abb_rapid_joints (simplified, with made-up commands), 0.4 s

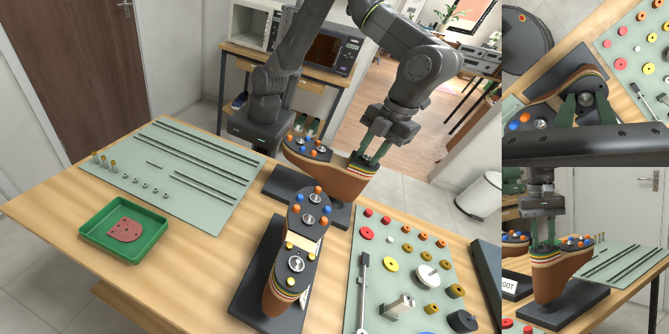R joints -56 35 68 0 77 -91, 419 416 222, 0 -1 -100, 54 84 0, 31. Torso joints 412. Base. Camera 982 286 541, -72 -22 -66, -42 89 15
MoveAbsJ [-56.1,34.8,68.0,-0.3,77.2,-91.2], v10, fine, tool0;
g_MoveTo 30.7;
Set_torso [412.2];
Set_base [0.0,0.0,0.0];

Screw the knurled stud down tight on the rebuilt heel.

MoveAbsJ [-56.1,34.8,67.9,-0.3,77.5,-143.1], v10, fine, tool0;
Set_base [0.0,0.1,0.0];
